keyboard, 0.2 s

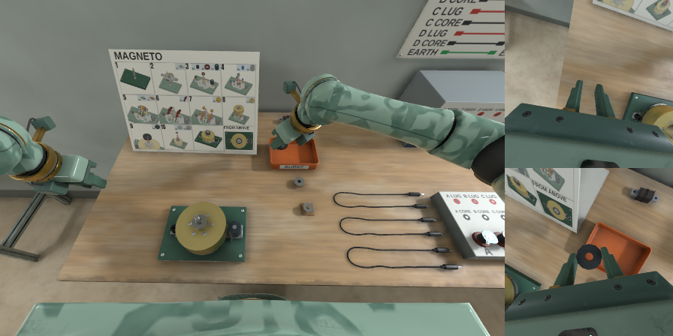R 83 430 394, -26 91 33, 78 0 63, 44. L -379 418 247, 0 96 27, 100 0 0, 24. Base. Head 0 55. Camera 538, 0 82 57, 100 0 0

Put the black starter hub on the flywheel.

R> a32 r8 s36 q7 x10
